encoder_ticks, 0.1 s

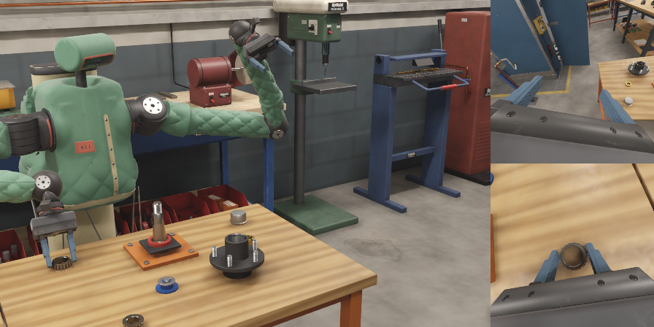R joints 90 69 -95 134 -128 77 78, 668 -309 839, 57 -7 -82, -12 -99 0, 52. L joints 44 71 16 132 -112 98 11, 543 514 1278, 92 7 -39, -11 -91 -40, 110. Torso joints 501. Base. Camera 2041 -669 1515, -78 55 -30, 58 82 -2
3073,2828,963,3571,588,2920,2933,52,2549,2855,2227,3555,776,3161,2168,110,501,0,0,2048

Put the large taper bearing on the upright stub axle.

3095,2814,988,3569,628,2941,2915,48,2548,2855,2228,3556,776,3162,2168,110,501,0,0,2048
